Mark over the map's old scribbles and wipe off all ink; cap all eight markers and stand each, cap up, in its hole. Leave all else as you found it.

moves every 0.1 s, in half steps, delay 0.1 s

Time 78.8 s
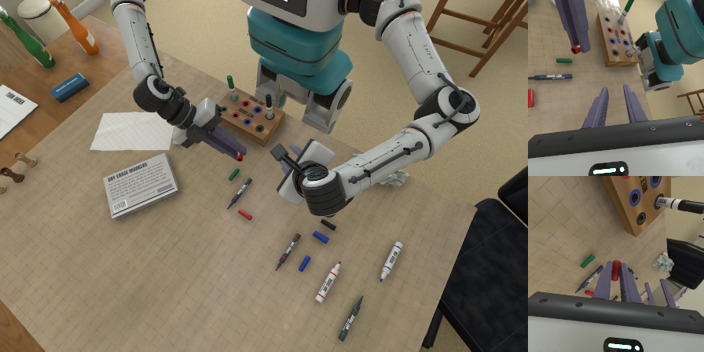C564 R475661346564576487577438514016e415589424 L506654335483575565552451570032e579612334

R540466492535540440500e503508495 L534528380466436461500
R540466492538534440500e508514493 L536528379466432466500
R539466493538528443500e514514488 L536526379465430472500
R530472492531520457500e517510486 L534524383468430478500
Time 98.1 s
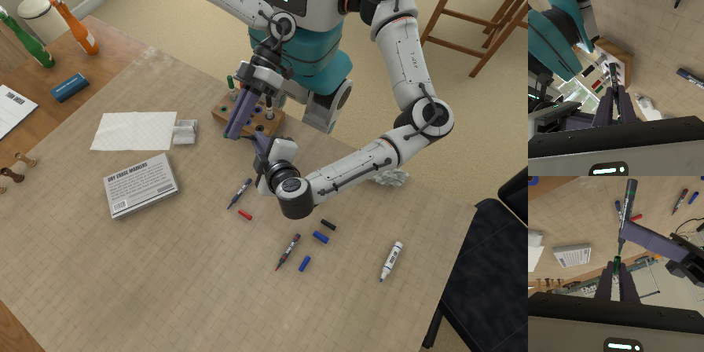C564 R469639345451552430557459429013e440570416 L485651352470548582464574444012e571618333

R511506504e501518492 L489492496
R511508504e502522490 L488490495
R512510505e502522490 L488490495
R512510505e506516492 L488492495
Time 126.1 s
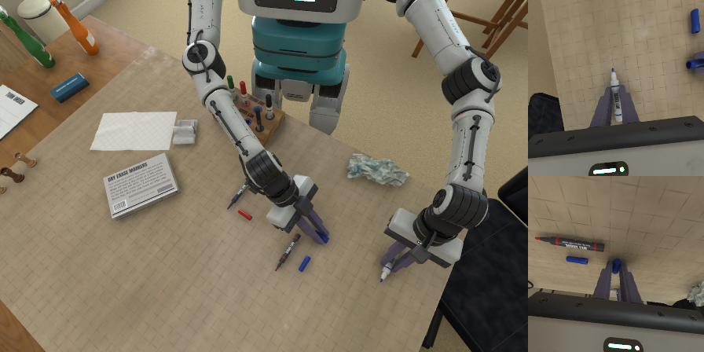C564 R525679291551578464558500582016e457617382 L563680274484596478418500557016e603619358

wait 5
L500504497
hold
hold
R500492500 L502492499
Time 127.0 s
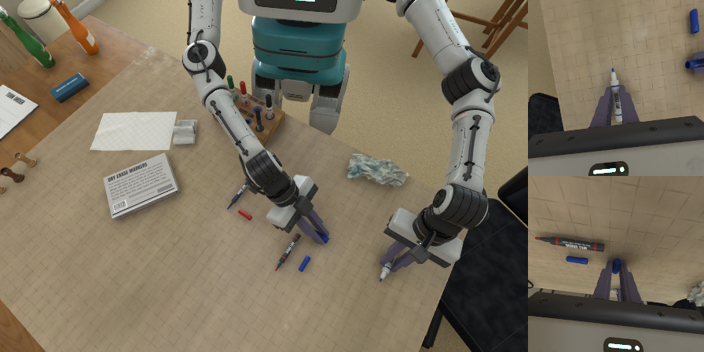C564 R525679291551578464558500582016e457617382 L563680274484596479418499557016e602619358

R498478501503500500500 L500480500500502500500
R496458517512502495500 L492462512497510503500
R490448538524504488500 L481454533492522507500
R483448573544506478500e447480503 L464464563488540513500
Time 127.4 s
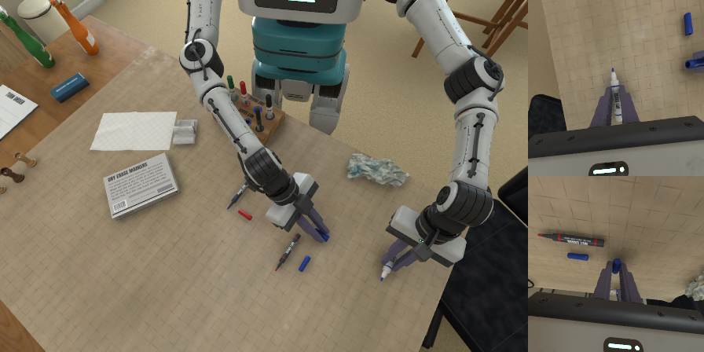C564 R525674293551579466558496581016e455614381 L563676275483596478420499560016e604618359

R477450605564510471500 L450476589481558521500
R473450624579510469500 L441482606476568524500
R469450632587508472500 L437482613468572525500
R468448634591506480500e468506509 L434482616463570524500e577504576
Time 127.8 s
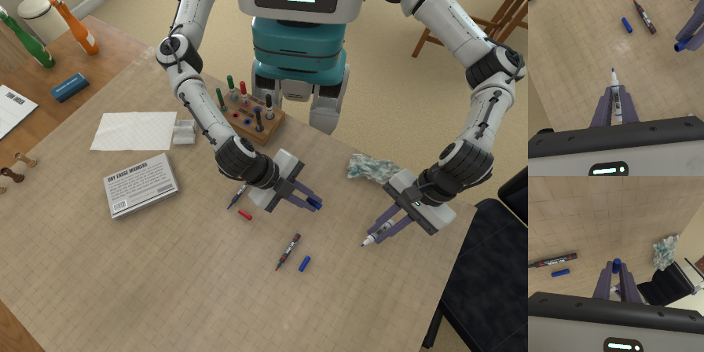C564 R520663313565576496559453565016e442613383 L553670293462589475449502586016e622622370

R469448630589504486500e475506508 L436482616458568525500e570494574
R477458605576500493500 L436482616454564527500
R488474574558498497500 L438480612453560525500
R501488541536498498500 L443480597457548521500
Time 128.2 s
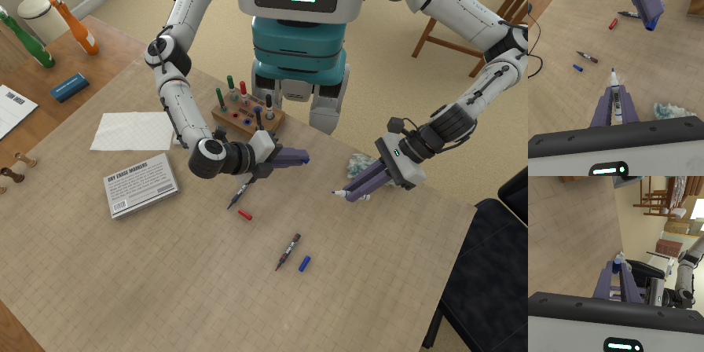C564 R514653339574558535554419521016e435615385 L539666318435572476494527596016e638621387

R509500516516498500500 L451480577465534517500
L464486547479520510500
L479490521493508504500
hold
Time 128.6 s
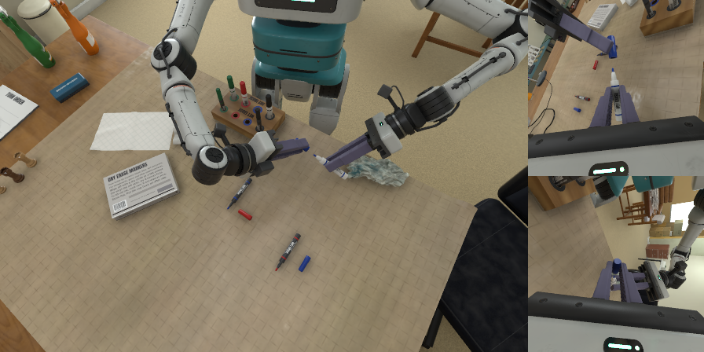C564 R515652344574551545553416508016e438616384 L529662335421557478514551585016e643619394

L497498503
hold
hold
R502500499 L500500500498502501500
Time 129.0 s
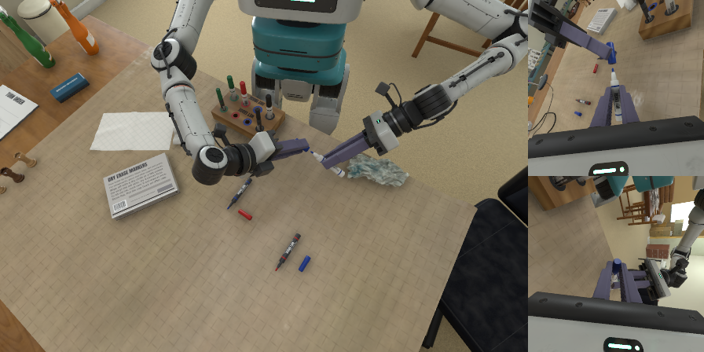C564 R515652344574551545553416508016e438616384 L528661336420557479514551585016e643619394

R503500497502498499500 L498500501
R507502496 L493498504
R510506494 L488494505
R512508492 L487492506
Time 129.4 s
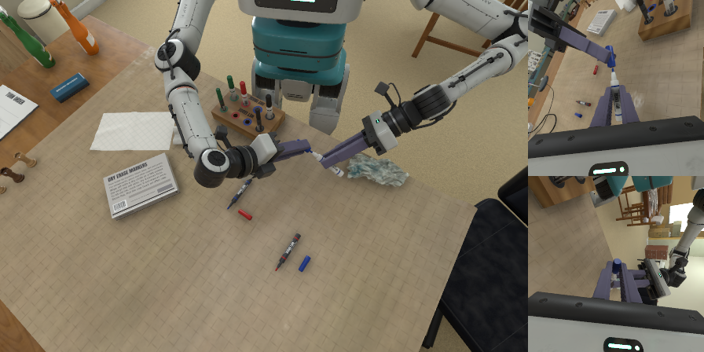C564 R516652344574550546553415508016e440616384 L527661337420556479515552584016e643620394

R513508494 L487492506
R513508494 L487494506
R512508495 L490494506
R509504495 L490494506
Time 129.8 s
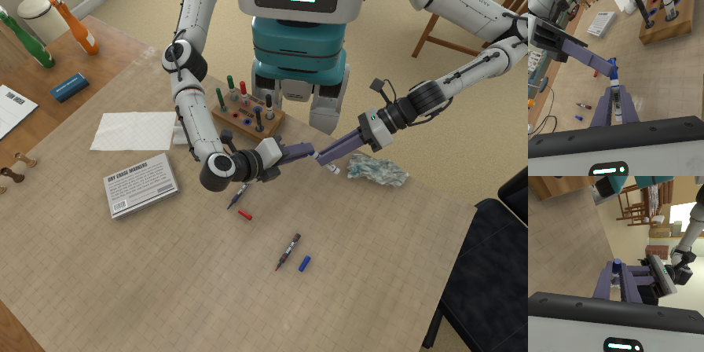C564 R518654342573550546553416508016e445616383 L525660338420557479515552584016e642621393

R509504495 L487492506
R506502498 L491494505
R503500500 L495498504
R501500502 L497498503
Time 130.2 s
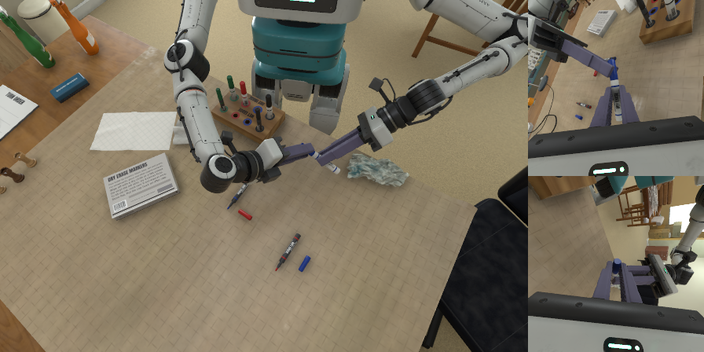C564 R518654342573550546553416508016e446616382 L525659338421557478514552584016e642621393

hold
hold
L496498501500502503516
hold
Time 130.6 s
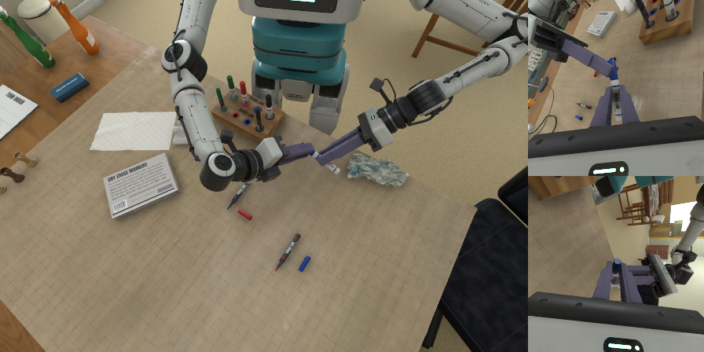C564 R518654342573550546553416508016e445616383 L525659338420557479514552584016e642621393

hold
R502500499499500498500 L498498501
L500500500
hold
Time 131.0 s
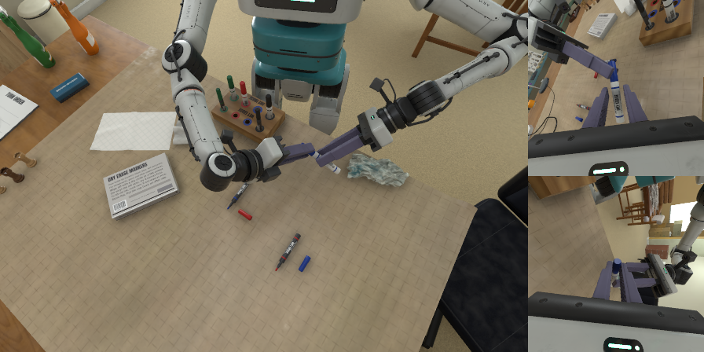C564 R518654342574550545553415508016e445616383 L524659338420556479515552584032e642621393

hold
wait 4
L498498501
hold
hold
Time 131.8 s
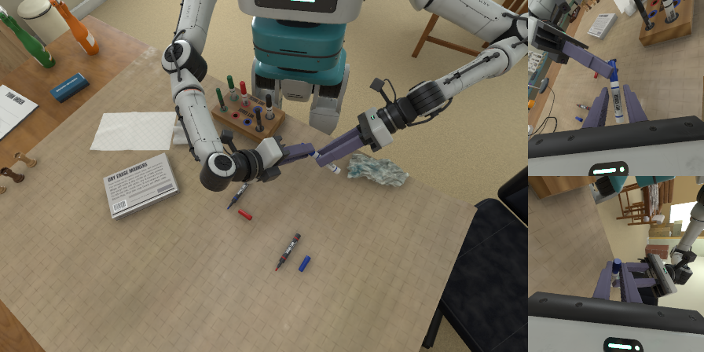C564 R518654342574550545553415508016e445616383 L524659338420556479514552584032e642621393

hold
L510494502
R498500501 L523486499503498497500
R493498504501502502500 L538474480510490494500
R484490509507504505500 L551464455521480490500
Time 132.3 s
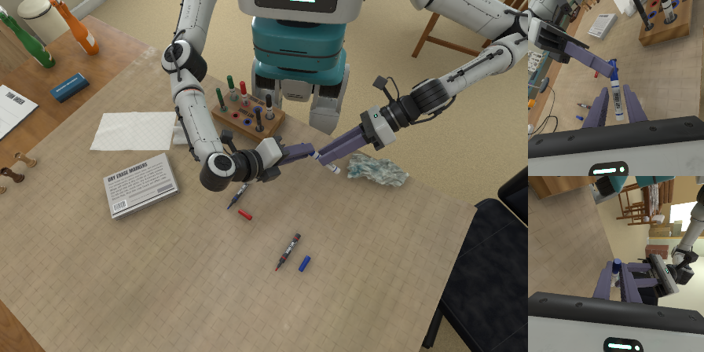C564 R518654342574550545553415508016e444616383 L527657338420556479514551585032e643619394

R470468523515508511500 L561458424534468487500
R460442540523512520500e428470515 L561458399542456482500
R455418555529516525500e422454520 L549464391543450479500e445502415
R454404563535518528500e426448524 L532478393540448479500
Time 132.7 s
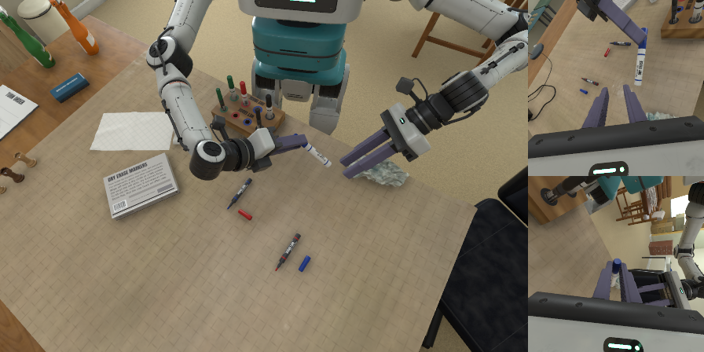C564 R512647347572553546561420496016e433614385 L539649323431569477498530595032e640617388

R454402569535518531500e433444529 L496504403534450481500
R452406570536520532500e440442528 L458530415530452482500
R446426578540524537500 L432548416527452482500
R440448586543526540500 L419556416524450482500
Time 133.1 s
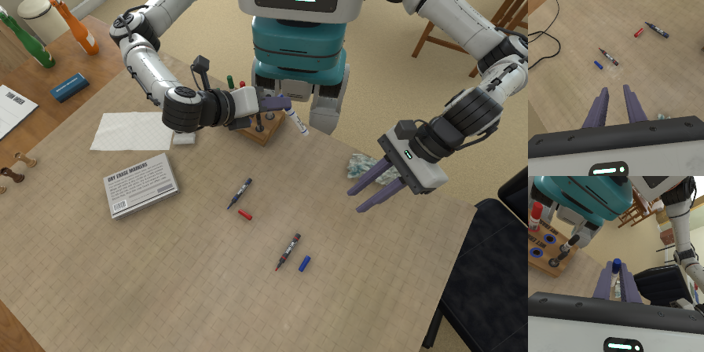C564 R502627362567557548574441468016e418601392 L539649302451584477465505593032e621617368

R443472587541528541500 L419558422520450480500
R444490583538526541500e445466553 L426554427516452481500
R452504570532522533500 L435548437511458485500
R465516551524516524500 L448544450506468489500
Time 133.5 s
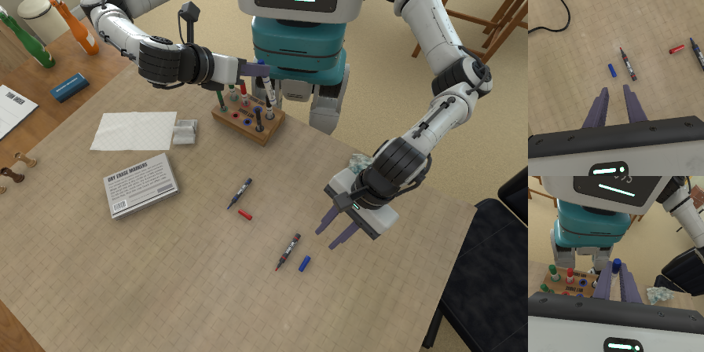C564 R490620380559561552576478439016e404593403 L522660285471593478434497575032e590614354

R473524539518514521500 L456542456505472490500
R483540526513510515500 L468536467503480492500
R492560512 L481528482500488494500
R498572504501500502500 L492520491
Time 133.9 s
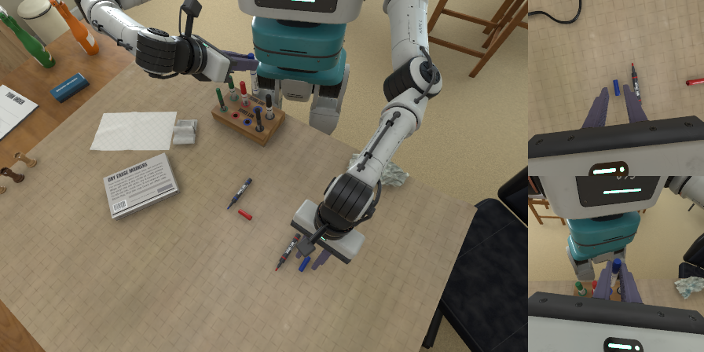C564 R484625390556563555571499429016e398593409 L513669276483596480420498559032e565610352

R502572499
R500558500
R500540500e500512500
R499522498
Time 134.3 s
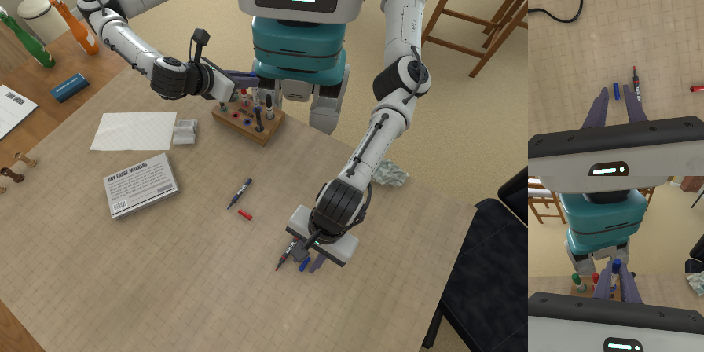C564 R484640390555562555571500429016e398600410 L512671275484596479418499557032e562610353

hold
hold
R502502499 L500520500
R503506500 L500538500
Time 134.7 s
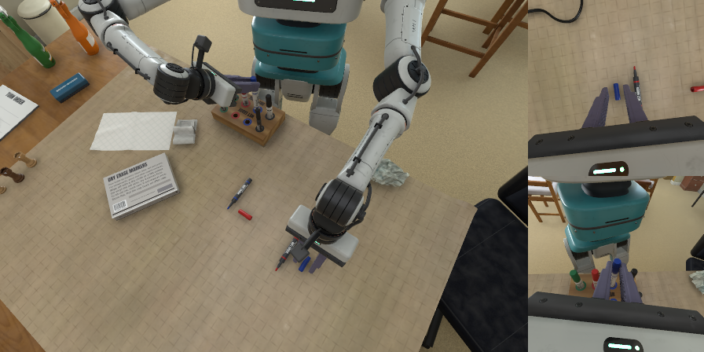C564 R484643390555563555571500429016e397600410 L512671275484596479418499558032e562610353

R503512500 L500542500
R500520500 L499532498
R500528500 L498520501
R499532498502500499500
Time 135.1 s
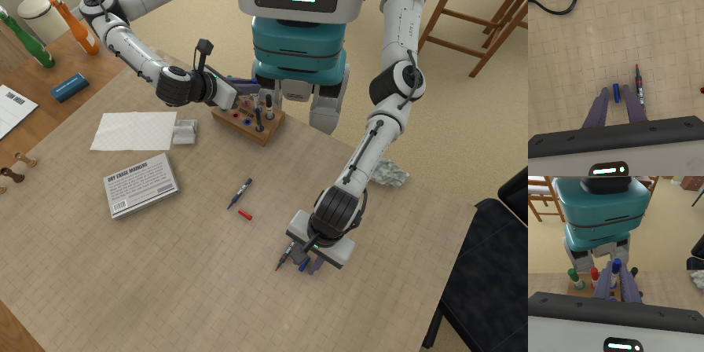C564 R484646390555563555571500429016e398602410 L512679275484596479418499557032e561614354

R499534498
R499530498
R500518500
hold
